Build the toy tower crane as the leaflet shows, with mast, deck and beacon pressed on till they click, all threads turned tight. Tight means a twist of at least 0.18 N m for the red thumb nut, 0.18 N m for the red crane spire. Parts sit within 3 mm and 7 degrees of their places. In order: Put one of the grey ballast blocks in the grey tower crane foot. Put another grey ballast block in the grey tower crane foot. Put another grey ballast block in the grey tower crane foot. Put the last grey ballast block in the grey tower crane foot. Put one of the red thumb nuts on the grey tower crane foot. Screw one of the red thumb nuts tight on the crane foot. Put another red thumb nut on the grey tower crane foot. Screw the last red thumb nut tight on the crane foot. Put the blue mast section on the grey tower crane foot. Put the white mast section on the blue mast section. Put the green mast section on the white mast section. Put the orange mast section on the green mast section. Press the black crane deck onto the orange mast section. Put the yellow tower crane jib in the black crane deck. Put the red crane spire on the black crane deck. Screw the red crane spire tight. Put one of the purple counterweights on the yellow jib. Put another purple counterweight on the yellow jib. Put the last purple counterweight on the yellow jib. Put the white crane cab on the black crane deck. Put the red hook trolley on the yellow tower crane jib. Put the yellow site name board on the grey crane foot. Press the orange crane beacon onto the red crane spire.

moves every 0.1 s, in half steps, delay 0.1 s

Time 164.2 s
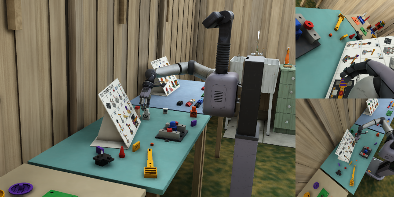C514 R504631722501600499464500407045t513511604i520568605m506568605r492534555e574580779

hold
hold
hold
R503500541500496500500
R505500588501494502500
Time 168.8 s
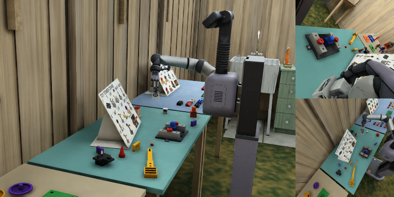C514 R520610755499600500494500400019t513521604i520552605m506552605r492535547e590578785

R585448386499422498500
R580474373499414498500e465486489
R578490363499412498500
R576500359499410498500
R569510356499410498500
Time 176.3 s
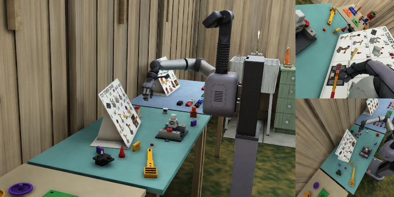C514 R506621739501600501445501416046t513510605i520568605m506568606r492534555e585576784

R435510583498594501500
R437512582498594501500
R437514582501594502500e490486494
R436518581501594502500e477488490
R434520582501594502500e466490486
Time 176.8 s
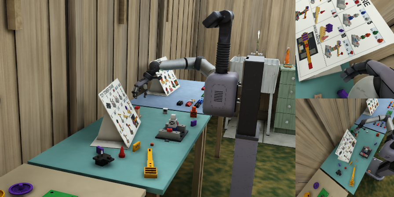C514 R492624757501600500404501472046t513510605i520568605m506568606r492534555e585573783

R434522582501594502500
R436522581501594502500
R436522581501596502500
R436522581501596502500
R436524581503596501500
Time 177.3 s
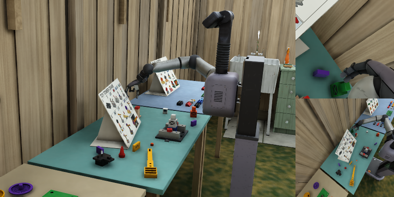C514 R479628774501600499407501536046t513510605i520568605m506568606r492534555e574570778

R436526581503594501500e406518445
R443540572503584501500
R453556558503570501500
R470554538503548501500
R484536517
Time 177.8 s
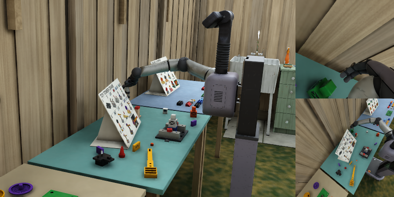C514 R469636787500600499436501577046t513510605i520568605m506568606r492534555e560574770

R494516505500512500500
hold
R501500497500502500500
hold
hold
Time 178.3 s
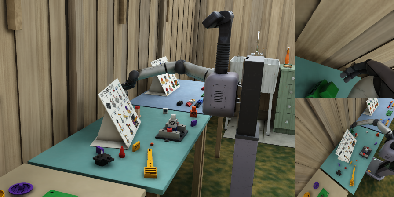C514 R468639789500600500442500582046t513510605i520568605m506568606r492534555e556577766

R500520496t500502500i500498500m499497500
R500540496t500505500i500495500m499494500
R500552496
R500544496t500505500i500495500m500494500
R501528497t500504500i500495500m500494500
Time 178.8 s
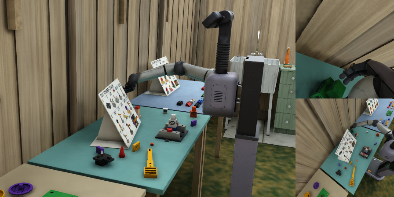C514 R468646789500600500443500582036t513515605i520563605m505562606r492534555e554580765

Rt500504500i500495500m500494500
R501504497t500504500i500495500m500494499
Rt500504500i500495500m500494500
Rt499504500i500495500m500494500
Rt499500500i500495500m500495500
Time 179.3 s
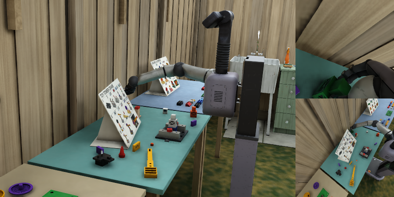C514 R468648789500600500443500582024t513519605i520556606m505554605r492534555e554581765

Rt500504499i500498499m500498499
Rt501514497i500495498m500495497r500500498
Rt502522493i499492497m500492496
Rt502524492i499491497m500490495r500500497
Ri498490497m499489496
Rm499488495r500500498
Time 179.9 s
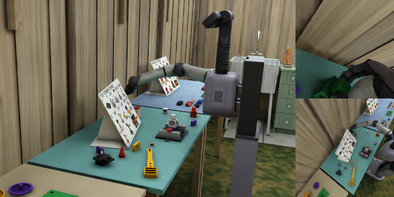C514 R468648789500600500442500582019t513522604i520553605m505553605r492534552e554581765

Rr500500498
Ri499489496r500500498
R501494497500498500500
R504464495r500500498
R511426490500494500500
R524392481501486502500e546442532
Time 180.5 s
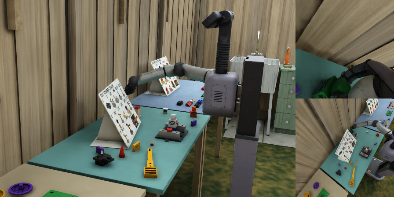C514 R468646788500600500442501581019t513522604i519553605m505553605r492534549e555579766

R539378471500478500500m500489495r500501498e564436541
R550372465500472500500
R554370461500470500500
R555370458500468500500
R553376459500470500500i499490497r500501499
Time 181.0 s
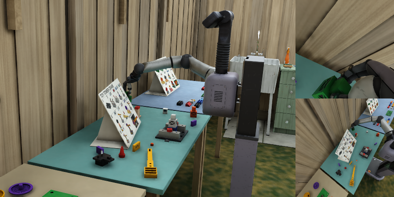C514 R476622783500600500430500571019t513522604i520553605m506553605r492535547e569566773

R541410470502478499500
R525448483
hold
hold
hold
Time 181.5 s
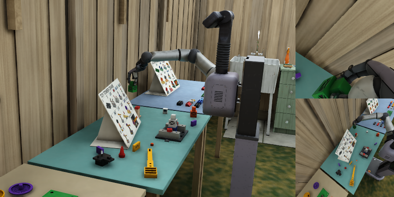C514 R482608779500600500422500562019t513522604i520553605m506553605r492536546e575561775

hold
B498502500
B492507500
R500496496500498500500 B484514499
Re500510504 B475521499
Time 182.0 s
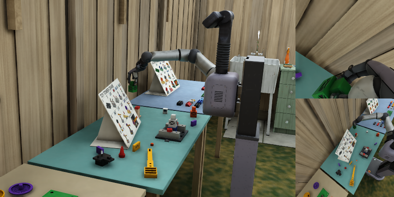C514 R483609777500600500422500562019t513522604i520553605m506553605r492536546e578561771

B468528499
B461534499
B456539499
B453542499
B451544499
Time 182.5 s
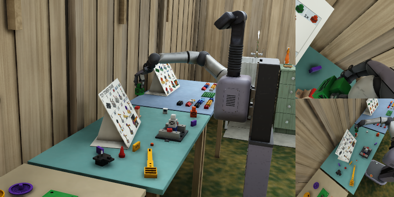C514 R496608754500600500422500562019t513522604i520553605m506553605r492536546e592562747

B450544499
B451543499
R502498499 B453541498
B457538498
B462533499
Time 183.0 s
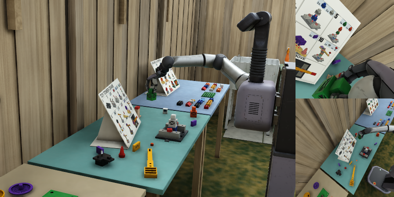C514 R514608724500600500422500562019t513522604i520553605m506553605r492536546e609562718

B469527500
B477521500
B485514499
B493506499
hold
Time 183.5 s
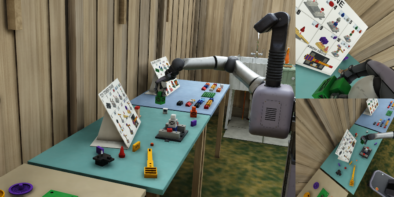C514 R523608708500600500422500563019t513522604i520553605m506553605r492536546e617562705

hold
hold
hold
hold
Rt503522493i498489496
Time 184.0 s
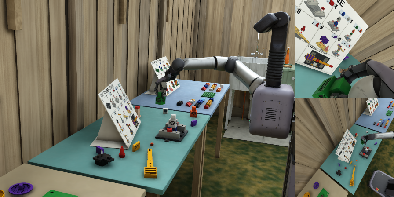C514 R523608709500600500422500563019t513522604i520553605m506553605r492536546e617562705

hold
hold
R534498466500480500500
R567498435500462500500
R597500410500446500500
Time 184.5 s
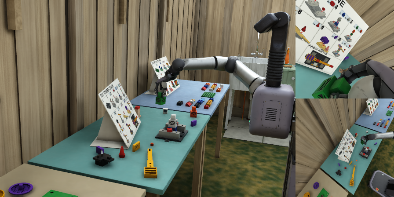C514 R525608707500600500419500559019t514522604i520553605m506552605r492536546e621562707

R603506404500442500500
R578532426500454500500e568532529
R547556452
R520554478
hold
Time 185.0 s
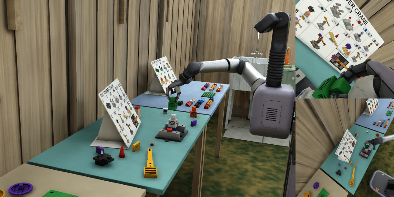C514 R540612693500600500406499533019t514522604i520553605m506552605r492536546e633566712

hold
hold
R501500497
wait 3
R501502497500498500500
R500508500500496500500
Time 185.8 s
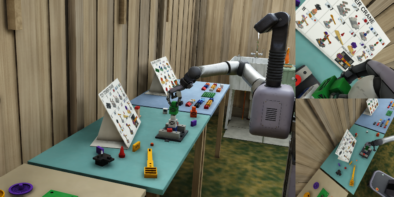C514 R540617692500600500405500532019t514522604i520553605m506552605r492536546e633568712

R500520500
R500530500500496500500
R501536497t501522493
R501534497
R501524497
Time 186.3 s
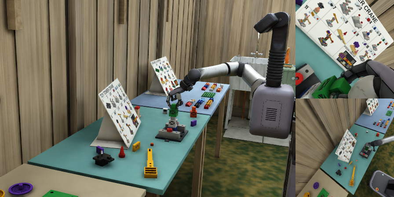C514 R540621693500600500404500530019t514522604i520553605m506552605r492536546e633569713

hold
R501504497
hold
hold
hold
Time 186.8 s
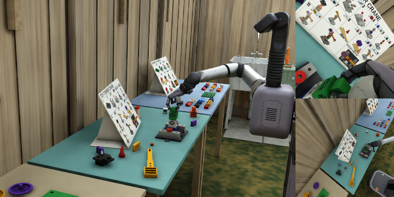C514 R540624693500600500404500529019t514521604i520553605m506552605r492536546e633570713

R501510497
R501520497
R501530497
R502534499
R500536500
R500536500t501523492i499490497
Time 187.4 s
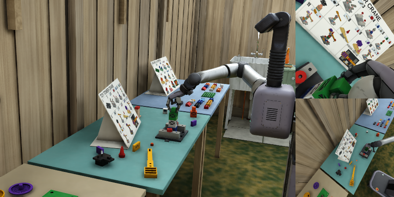C514 R540625692498600500404499529019t514521604i520553605m506552605r492536546e632570713

hold
R500532500
R500514500
R500496500
R502490499
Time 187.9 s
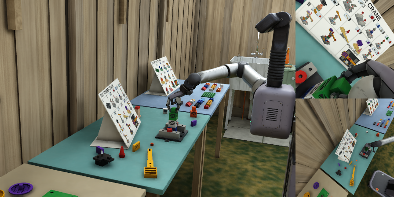C514 R540625692500600500404500529019t514522604i520553605m506553605r492536546e632570713

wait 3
R501492497
hold
Rt500517495i499492497m499491496
Rt500506499i499497499m500497499
Rt500499500i500501500m500501500
Rt500498500i500502500m500502500
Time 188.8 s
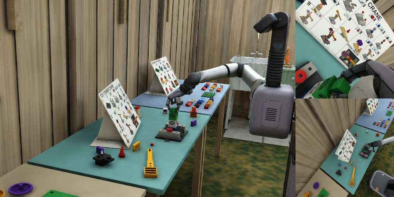C514 R540625693500600500404500529020t514521604i520554605m506553605r492536546e633570713

R501488497t500497500i500503500m500503500
R501456497t500497500i500504500m500504500e504496500
R502418499t499490500i500512500m500513500r500499504
R507382512500502500500t499492500r500499505
R516370530500504500500r500499506
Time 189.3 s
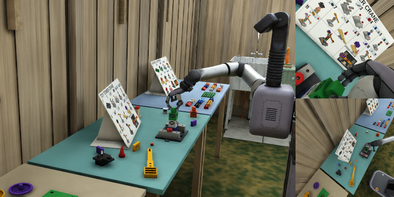C514 R540619693500600500404500529032t514516604i520560605m506560606r492536547e633568713

R534392568500506500500r500499505
R550426602500508500500r500499504
R564462632500510500500
R568484645500512500500
R569496647500514500500
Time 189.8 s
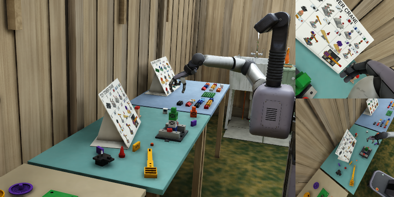C514 R548600710500600500406500534046t513510604i520568605m506568605r492534555e646569714

R569504647500516500500
R569514647502526499500
R569528647502540499500
R567546641502558499500
R563562634500572500500
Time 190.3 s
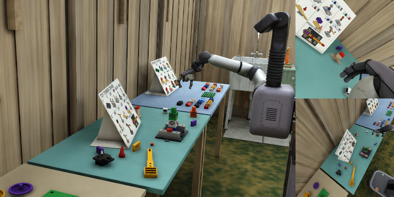C514 R561601736499600500411499547046t513510604i520568605m506568605r492534555e654576715

R557574624500582500500
R554580614502588499500
R551582609502592499500e486510503
R549584605502594499500
R547586604502592499500
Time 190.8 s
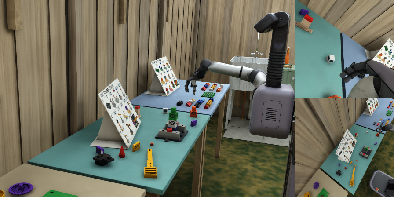C514 R573615761500600499448500586046t513510604i520568605m506568605r492534555e656580715

R545588601502588499500
R537590582502572499500
R528588557502552499500
R517564532503530501500
hold
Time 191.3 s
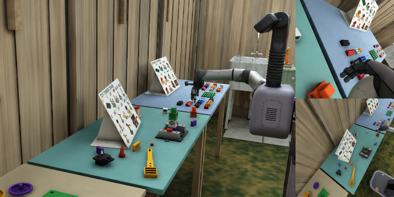C514 R581633780500600499501501600046t513510604i520568605m506568605r492534555e645579716

hold
R500502500
hold
hold
R498522496t500505500i500496500m500495500
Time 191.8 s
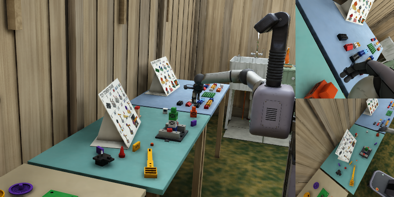C514 R582638782500600500507500600046t513510604i520568605m506568605r492534555e643580716

R498544496t500506500i500495500
R498554496i500495500m500495500
R499550498t500504500i500495500m500494500
R499532498t500504500i500495500m500494500
Ri500495500m500494500
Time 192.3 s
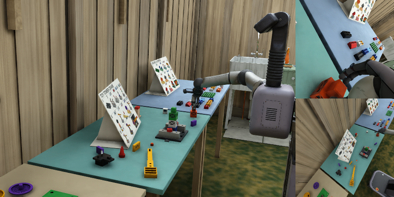C514 R582646782500600500507500600032t513516604i520561605m506561606r492534555e640582716

Rt499504500i500495500m500494500
Rt499504500i500495500m500494500
Rt500504500i500495500m500494500
Rt500499500i500495500m500494500
Rt500499500i500495500m500499500
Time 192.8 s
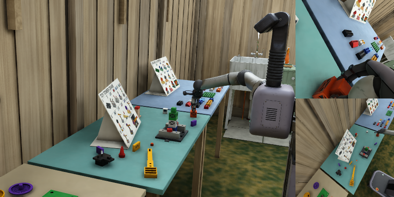C514 R581647782500600500507500600022t513520605i520555605m506554606r492534555e640582716

Rt500507499i499498500m499498499
Rt501518496i499496498m499495497r500500498
Rt502526493i498493497m499491496
Rt502525492i498490496m500489495r500500497
Rt502524492i498488496m500488495
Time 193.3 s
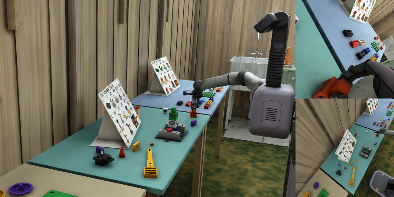C514 R581648782500600500507500600019t513521605i520553605m505552605r492534553e640582716

Rr500500498
Rr500500498
R501492497r500500498
R498458492500498500500
R493416483500494500500r500500498
R486378465500486500500e537480501
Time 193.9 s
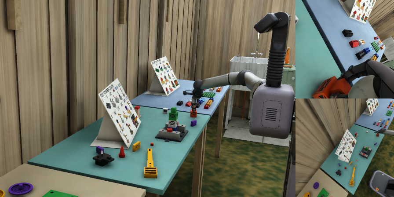C514 R582646782500600500507500600019t513522605i519553605m506552606r492534550e641581716

R480360450500480500500e540478499
R474352439502476499500i499489496r500501499e535478497
R472350435502474499500e525476496
R470350432500472500500e512472496
R472350431500472500500e502466495
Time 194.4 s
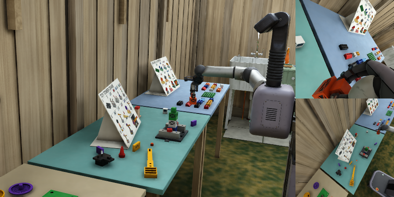C514 R577618772500600501493499600019t513522605i520553605m506553606r492535548e648576715

R470352427500470500500r499501499e496462493
R467356422499468498500e488458490
R461368410500464500500
R453386396500456500500
R446416377500448500500
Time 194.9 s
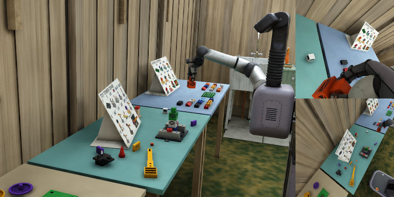C514 R571592759500600500474500596019t513522605i520553605m506553606r491536547e647570714

R441444364500444500500
R436472355500440500500
R434494351500438500500
R434514351500438500500
R435532353500438500500e474498498
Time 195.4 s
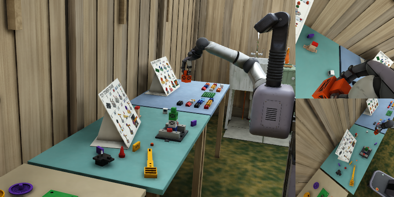C514 R559581733500600501440499580019t513522605i520553605m506553606r491536547e644564712

R437550357500440500500
R440566362500442500500
R444578369497444499500
R447586381497450499500
R458592405498460501500
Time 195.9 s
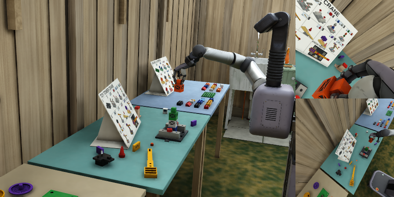C514 R546591705500600501413499549019t513522605i520553605m506553606r491536547e638563712

R473590433498472501500
R485566460e487520505
hold
hold
hold
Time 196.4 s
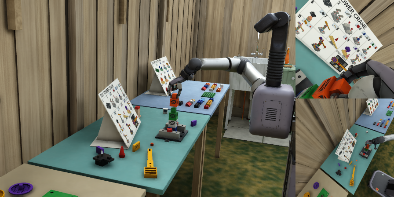C514 R540606692500600500405500532019t513522605i520553605m506553606r491536547e633566712

hold
hold
R499502498502502499500
R499506498504504500500
R501518497
R501530497
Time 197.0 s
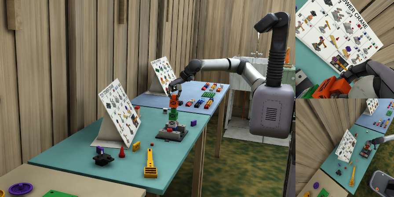C514 R540607692500600501405499533019t513522605i520553605m506553606r491536547e633566712

R501536497502502499500
R501536497
R501524497
hold
hold
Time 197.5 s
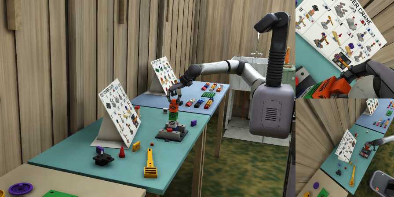C514 R540614692500600502406500534019t513522605i520553605m506553606r491536547e632567712

hold
hold
R499510498
R499522498
R501530497
R501536497
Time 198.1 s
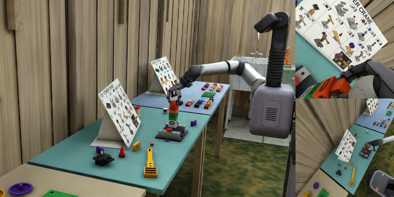C514 R540615692500600502406499534019t513521605i520552605m506552606r491536547e632567712

R500536500
hold
hold
R500532500
R500514500
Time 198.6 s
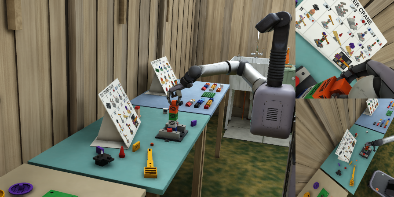C514 R540615692499600502406498534019t512522604i520553605m506553605r491536547e632567712

R500496500
R499492498
R499490498
hold
hold
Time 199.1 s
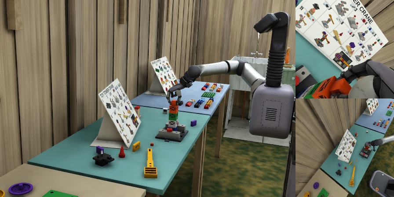C514 R540615692501600502406500534019t513522604i520553605m506553606r491536547e632567712

hold
Rt502518495i498492498m499490496
Rt500506499i499497499m499497499
Rt500499500i500501500m500501500
Rt500498500i501502500m500502500
Rt500498500i501503500m501503500
R501496497t500497500i500504500m500504500
R501478497t500490499i500512500m500513499r500499504
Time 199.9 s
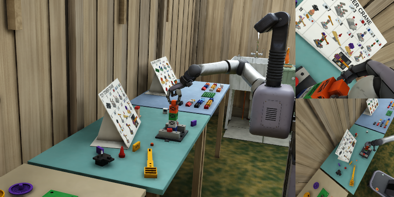C514 R540614692500600502406499534024t512519605i520555605m506555606r491536547e632567712

R501454497t500483500i500519500m499520499e504494498
R501432497t500477500i500525500m499525499r501499505
R501424497t500484500r501499505
R501440497
R501464497
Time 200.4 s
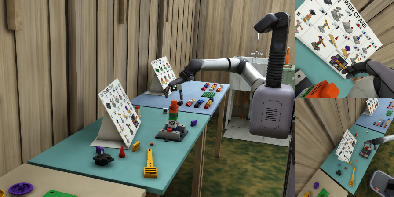C514 R540604692500600502406499534076t512495605i521583606m506583605r492534554e633564711

Rr500500501
hold
hold
hold
B503502503
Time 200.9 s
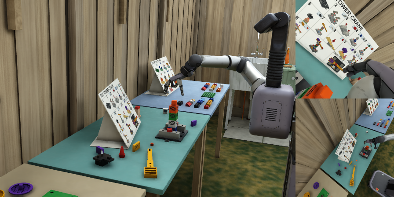C514 R540601692500600502406500534077t512494605i520584606m505584605r492534555e633563711

B510508514
B520517529
B530526543
B538533553
B544538561
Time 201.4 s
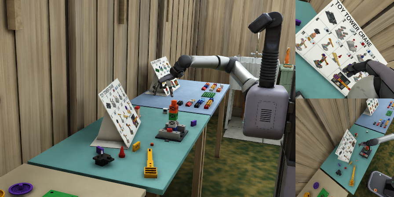C514 R521601676500600502403499524077t512494605i520584606m505584605r492534555e615563705

B546541566
B546541567
B543539563
B538534556
B531527545
